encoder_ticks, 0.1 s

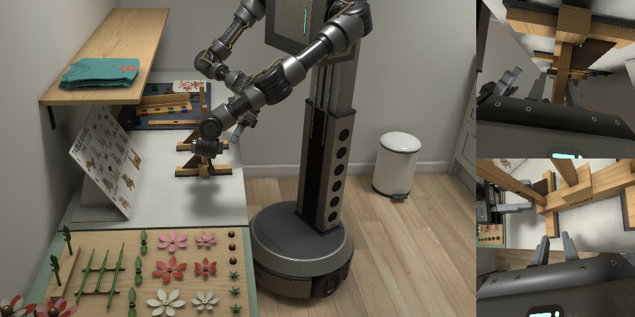R joints 45 10 -100 108 -14 -90 -37, 411 33 888, 66 13 -74, -30 -86 -42, 25. L joints 67 6 -112 34 -45 66 9, 532 42 894, -41 -76 -50, 86 -51 6, 36. Torso joints 870. Base. Camera 1242 1373 1734, -46 -73 -51, -85 53 1
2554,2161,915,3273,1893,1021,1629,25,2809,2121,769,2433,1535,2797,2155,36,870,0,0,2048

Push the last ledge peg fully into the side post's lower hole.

2554,2161,916,3273,1893,1022,1628,25,2808,2122,770,2432,1538,2795,2153,28,869,0,0,2048
